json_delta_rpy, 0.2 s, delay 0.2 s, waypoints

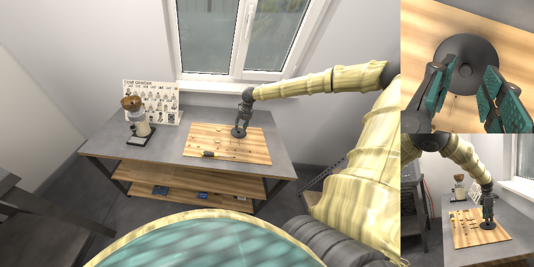R 703 -454 72, 1 1 -100, -39 -92 -1, 39. Camera 129 -22 665, 69 -18 -70, -26 -97 0

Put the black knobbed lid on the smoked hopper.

{"arm": {"position": {"x": 0.6, "y": 2.2, "z": -24.0}, "rotation": {"roll": -0.1, "pitch": 0.0, "yaw": 0.0}, "grip": 0.27}}
